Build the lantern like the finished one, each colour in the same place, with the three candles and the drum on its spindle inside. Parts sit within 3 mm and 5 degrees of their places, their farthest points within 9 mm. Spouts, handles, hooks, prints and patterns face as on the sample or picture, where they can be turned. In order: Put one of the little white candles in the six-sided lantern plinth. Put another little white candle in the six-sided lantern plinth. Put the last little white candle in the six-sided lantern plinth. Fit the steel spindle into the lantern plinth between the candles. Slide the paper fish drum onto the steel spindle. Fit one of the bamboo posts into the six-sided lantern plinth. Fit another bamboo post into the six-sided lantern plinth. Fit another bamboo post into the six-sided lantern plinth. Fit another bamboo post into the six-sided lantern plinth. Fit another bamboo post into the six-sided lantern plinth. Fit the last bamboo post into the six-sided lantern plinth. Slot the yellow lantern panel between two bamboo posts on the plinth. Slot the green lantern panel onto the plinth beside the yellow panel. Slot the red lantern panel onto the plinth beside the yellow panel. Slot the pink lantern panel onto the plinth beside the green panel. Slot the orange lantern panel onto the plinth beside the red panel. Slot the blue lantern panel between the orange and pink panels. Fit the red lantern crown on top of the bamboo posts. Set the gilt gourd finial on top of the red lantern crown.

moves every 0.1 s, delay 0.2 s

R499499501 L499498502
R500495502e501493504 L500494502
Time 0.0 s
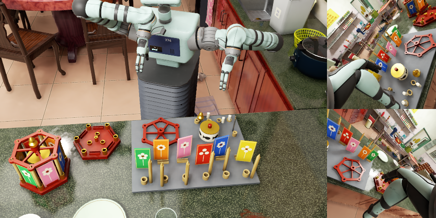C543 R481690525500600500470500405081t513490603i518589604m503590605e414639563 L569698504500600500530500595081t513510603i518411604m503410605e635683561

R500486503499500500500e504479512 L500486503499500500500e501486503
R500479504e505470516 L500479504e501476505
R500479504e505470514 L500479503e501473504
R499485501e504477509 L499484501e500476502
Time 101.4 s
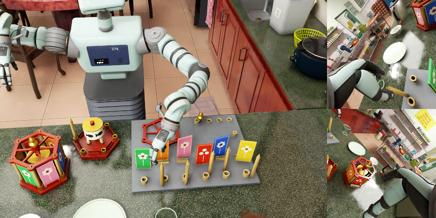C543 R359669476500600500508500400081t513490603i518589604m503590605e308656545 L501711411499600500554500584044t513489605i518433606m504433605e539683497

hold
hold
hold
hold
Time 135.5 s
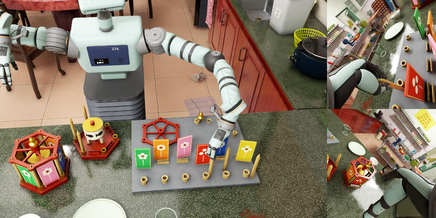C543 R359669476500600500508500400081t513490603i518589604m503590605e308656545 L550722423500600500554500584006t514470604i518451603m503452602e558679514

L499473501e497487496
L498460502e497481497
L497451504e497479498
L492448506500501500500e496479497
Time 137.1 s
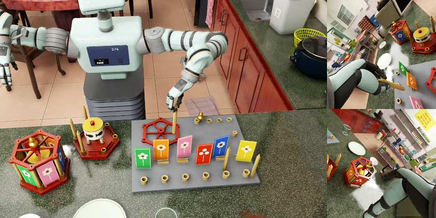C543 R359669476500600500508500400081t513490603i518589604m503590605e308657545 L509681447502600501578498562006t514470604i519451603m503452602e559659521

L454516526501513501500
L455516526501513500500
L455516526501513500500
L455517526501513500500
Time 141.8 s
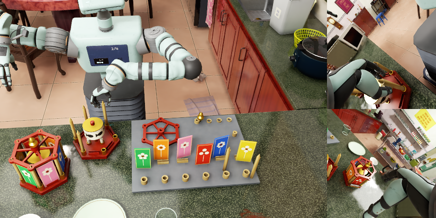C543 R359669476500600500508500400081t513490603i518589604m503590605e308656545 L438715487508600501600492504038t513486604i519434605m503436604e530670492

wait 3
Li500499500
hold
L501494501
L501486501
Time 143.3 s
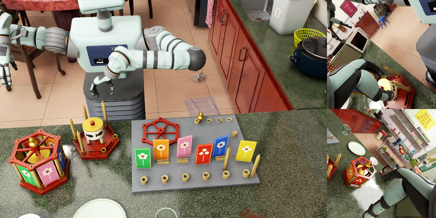C543 R359669476500600500508500400081t513490603i518589604m503590605e308656545 L443701486503600500600497504044t513489604i518432605m504433605e536664496

L504513501
L501506501
hold
hold
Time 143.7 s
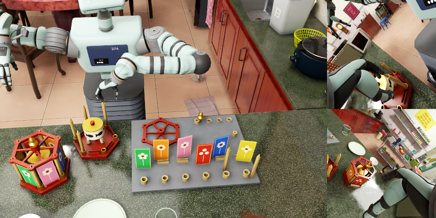C543 R359669476500600500508500400081t513490603i518589604m503590605e308656545 L445706486500600501600500504044t513489604i518432605m504433605e539669497

hold
L501502501499500501500
L501507500
L501508501
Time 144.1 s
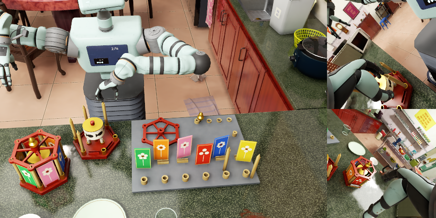C543 R359669476500600500508500400081t513490603i518589604m503590605e308656545 L445707486500600500600500504044t513489604i518432605m504433605e540669497

L500508502
L500510501
L501511500
L501511501i500500501
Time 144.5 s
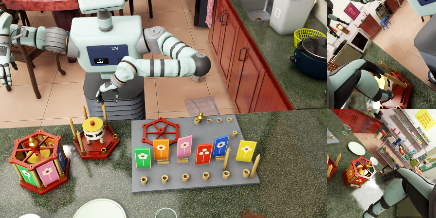C543 R359669476500600500508500400081t513490603i518589604m503590605e308656545 L444711486499600500600501504044t513489604i518432605m504433605e540672497

L501510501
L501507501
hold
hold
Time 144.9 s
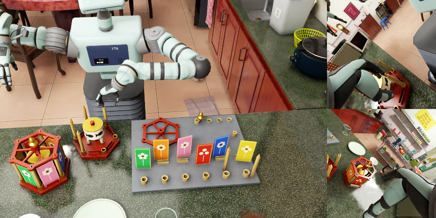C543 R359669476500600500508500400081t513490603i518589604m503590605e308656545 L444713486499600500600501504044t513489604i518433605m504433605e540674497

hold
L501500501
L501496501500500500500
L502490500
L506485499500499500500
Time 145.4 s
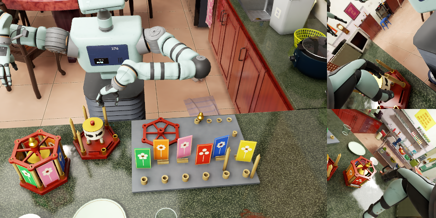C543 R359669476500600500508500400081t513490603i518589604m503590605e308656545 L445712486498600500600502504044t513489604i518432606m504433605e540674497

L518485494500497500500
L531487487500495500500
L542490482500492500500
L547493480500491500500
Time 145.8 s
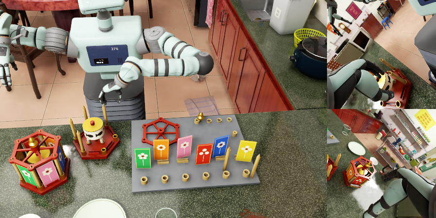C543 R359669476500600500508500400081t513490603i518589604m503590605e308656545 L454707481498600500599502510044t513489604i518432606m504433605e546671502

L549495479500490500500
L549496478500489499500
L548497478500489499500
L548499479500488499500
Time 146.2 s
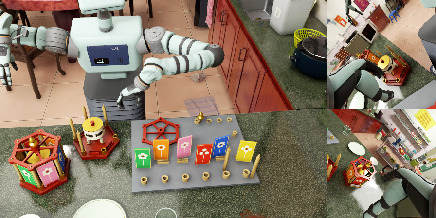C543 R359669476500600500508500400081t513490603i518589604m503590605e308656545 L473705472498600500597502524044t513489604i518432606m504433605e558669515

L548499479500488499500
L548499479500488499500
L548499478500487499500
L548499478499487499500
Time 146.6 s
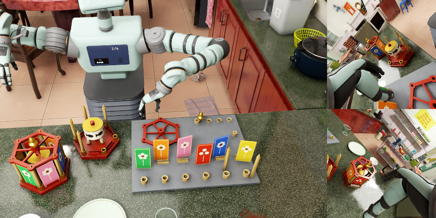C543 R359669476500600500508500400081t513490603i518589604m503590605e308656545 L495705462498600500591502541044t513489604i518432606m504433605e564668525

L547499479499488499500
L548500479500487499500
L548500478500487499500
L548500478500488499500e499501497
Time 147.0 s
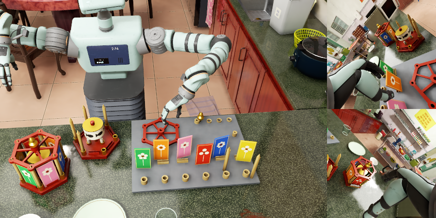C543 R359669476500600500508500400081t513490603i518589604m503590605e308656545 L519705450499600500580501560044t513489604i518432606m504433605e566668530

L547500478500488499500e498501496
L547501478499488499500e497504492
L547502478499489499500e495505486
L547503478500489499500
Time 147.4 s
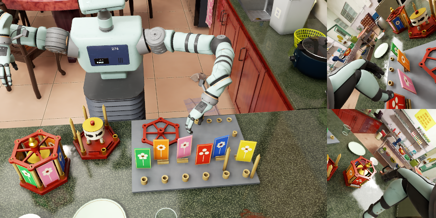C543 R359669476500600500508500400081t513490603i518589604m503590605e308656545 L541706440499600500568501574044t513489604i518432606m504433605e565669529

L546504478500490499500
L544506479500491499500
L535510483499493499500
L523512489499495499500
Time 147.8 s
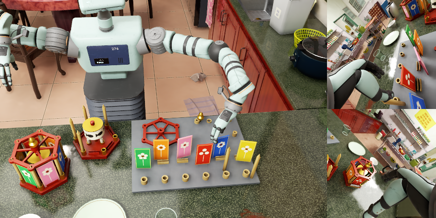C543 R359669476500600500508500400081t513490603i518589604m503590605e308656545 L561709430499600500556500583044t513489604i518432606m504433605e561672520

L511507495
L502501499
hold
hold
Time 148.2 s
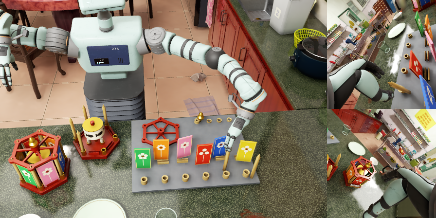C543 R359669476500600500508500400081t513490603i518589604m503590605e308656545 L566712428499600500554501584044t513489604i518432606m504433605e558675515

hold
hold
L498498500
hold
hold
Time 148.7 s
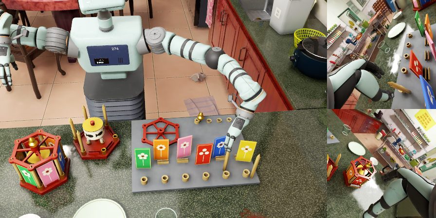C543 R359669476500600500508500400081t513490603i518589604m503590605e308656545 L566712428500600500554501584044t513489604i518432606m504433605e558675515

hold
L499509502t500495500i500506500m500505500
L499520503501500499500
L499521502t500495500i500506500m500505500
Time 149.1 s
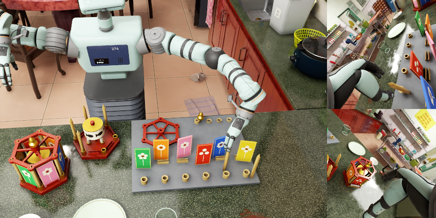C543 R359669476500600500508500400081t513490603i518589604m503590605e308656545 L565716428500600500554500584040t513487604i518435606m504435605e559676516

L500517501t500496500i500505500m500505500
L500509502t500496500
Lt500501500m500501500
Lt500496499i500504499m500502499
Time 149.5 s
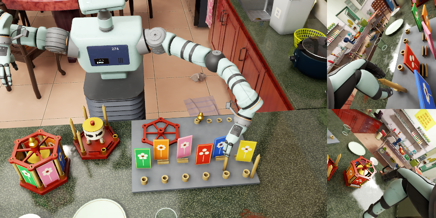C543 R359669476500600500508500400081t513490603i518589604m503590605e308656545 L565722428500600501554499584030t513483604i518440606m504440605e559679516

Lt500498500i500500499m500501500
Lt500497500i500502500
Lt500495499i500503499m500502499
Lt499496501i501503501m499503501
Lt500493499i501506498m500506498
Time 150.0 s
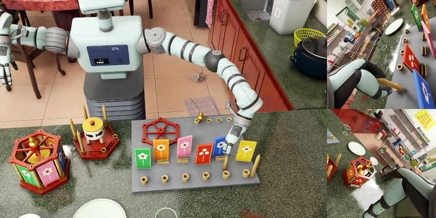C543 R359669476500600500508500400081t513490603i518589604m503590605e308656545 L565722428500600501554499584024t513479604i518444605m504442605e559679516

Lt501493499i501506498m500506498
Lt501491498i500506498m500506497
Lt501493499i499506498m500506498
Lt501494499i499506498m500505497
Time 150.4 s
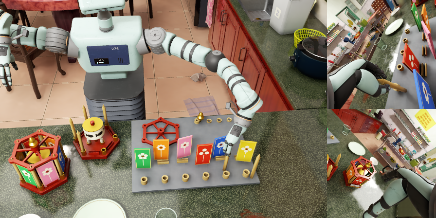C543 R359669476500600500508500400081t513490603i518589604m503590605e308656545 L565722428500600501554499584010t513472603i519450603m503448603e559679516

Lt500493499m500505497
Lt500492498i500506498m501505497
Lt499491497m501505497
hold
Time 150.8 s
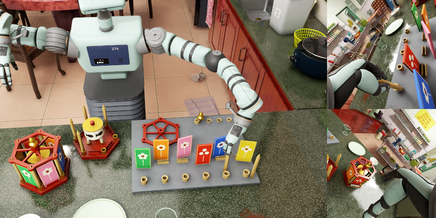C543 R359669476500600500508500400081t513490603i518589604m503590605e308656545 L565722428500600501554499584007t513471604i518453603m504451602e559679516

Li499504498
Lt500490497
hold
hold
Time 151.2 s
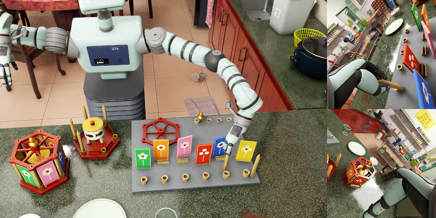C543 R359669476500600500508500400081t513490603i518589604m503590605e308656545 L565722428500600501554499584007t513471604i518453603m504451602e559679516

hold
hold
L500498502
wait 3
L499488501
L499475501
L497463502
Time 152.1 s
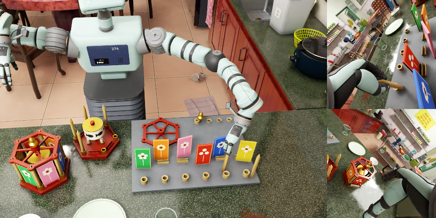C543 R359669476500600500508500400081t513490603i518589604m503590605e308656545 L565722428500600501554499584007t513471604i518453603m504451602e559678516

L494455503
L489451503e496477500
L482452504500499500500
L474457505
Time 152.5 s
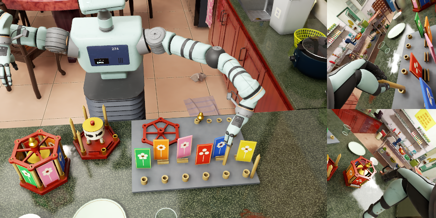C543 R359669476500600500508500400081t513490603i518589604m503590605e308656545 L564705429501600500554499584007t513471604i518453603m504451602e559670516

L467462506
L460469507500500500500
L456475508501499500500
L453482509501499500500
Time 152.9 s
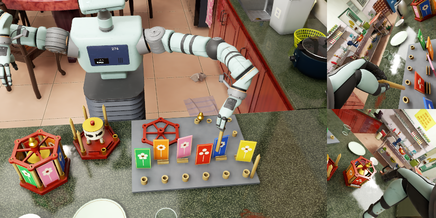C543 R359669476500600500508500400081t513490603i518589604m503590605e308656545 L551687431501600500553499585007t513471604i518453603m504451602e559662519

L451488509
L451492508501499500500
L450495508e493491493
L450498509501499500500
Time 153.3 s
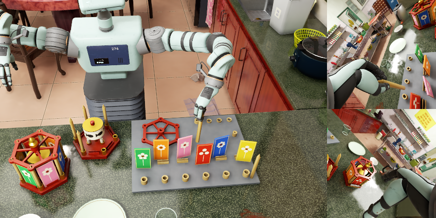C543 R359669476500600500508500400081t513490603i518589604m503590605e308656545 L530681434502600502552498586007t513471604i518453603m504451602e558659519

L450500509
L450502509501500500500
L451503509501499500500
L451503508501499499500
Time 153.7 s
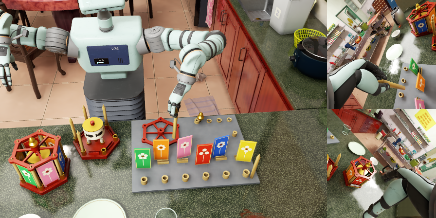C543 R359669476500600500507500400081t513490603i518589604m503590605e308656545 L508681438503600503550496586007t513471604i518453603m504451602e555656516

L450503508
L450504509501499500500
L451505509
L452507509501499500500
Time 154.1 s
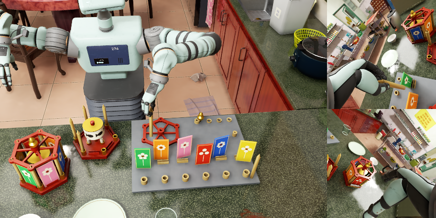C543 R359669476500600500507500400081t513490603i518589604m503590605e308656545 L485683442505600505549494587007t513471604i518453603m504451602e547653508

L452509509
L453512508500499500500
L453515508
L456520508500500500500
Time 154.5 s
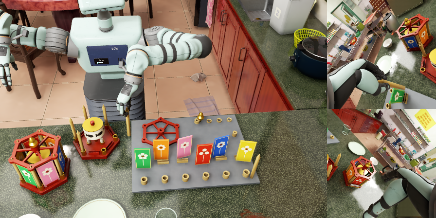C543 R359669476500600500507500400081t513490603i518589604m503590605e308656545 L463687445505600506547492588007t513471604i518453603m504451602e535652499

L460525508501500500500
L467532507
L475536505500499500500e478514487
L485533503
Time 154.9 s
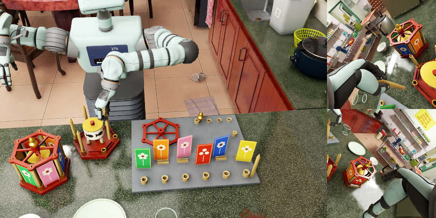C543 R359669476500600500507500400081t513490603i518589604m503590605e308656545 L444698448506600507547491588007t513471604i518453603m504451602e522655491

L494527502
L499515502
L501503502
hold
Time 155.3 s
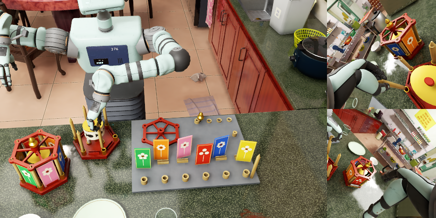C543 R359669476500600500507500400081t513490603i518589604m503590605e308656545 L438712449506600508546490588007t513471604i518453603m504451602e518660488

hold
hold
hold
L502498501
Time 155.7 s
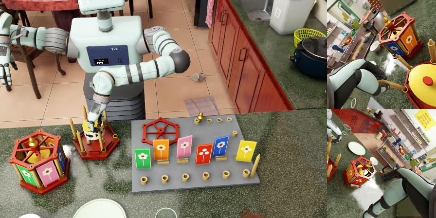C543 R359669476500600500508500400081t513490603i518589604m503590605e308656545 L438712449506600507546491588007t513471604i518453603m504451602e518660488

L503498501
hold
hold
hold
L501502501
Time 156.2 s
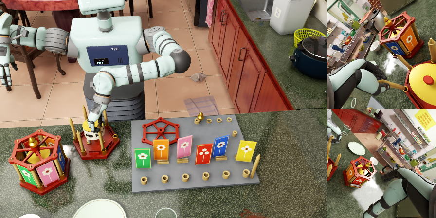C543 R359669476500600500508500400081t513490603i518589604m503590605e308656545 L439712449506600507546491588007t513471604i518453603m504451602e518660488

L502505501501500499500
L502504501
L501502502
L500502502
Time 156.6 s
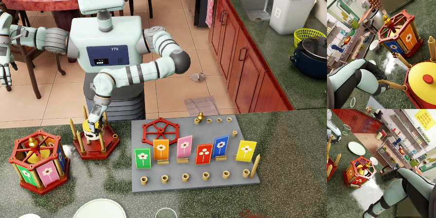C543 R359669476500600500508500400081t513490603i518589604m503590605e308656545 L439714449507599508546489588007t513471604i518453603m504451602e518661488

L501502501
L501500501
hold
hold
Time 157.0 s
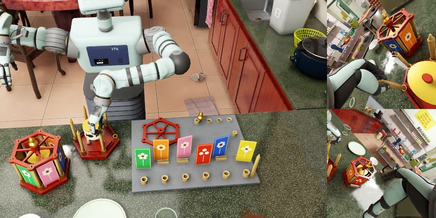C543 R359669476500600500508500400081t513490603i518589604m503590605e308656545 L439715449507599508546489588007t513471604i518453603m504451601e518662488

Lt500493498i500503499m500504498
Lt500497499i500501499m500501499
Lt500501500i500499500m500499500
Li500499500m500499500
Lt500502500i500498500m500498500
Lt500503500i500498500m500497500
Lt500508500i500493501m500493501
Lt500514500i500485502m500486502
Lt500513500i500485502m500486503
